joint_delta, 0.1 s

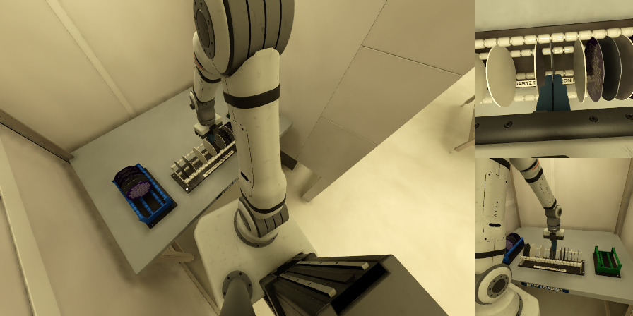R joints -1 14 128 0 38 -19, 449 7 118, 0 0 -100, 34 -94 0, 0. Torso joints 484. Camera -14 118 682, 48 -25 -84, -46 -89 0

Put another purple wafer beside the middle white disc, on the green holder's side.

R500500500500500500510
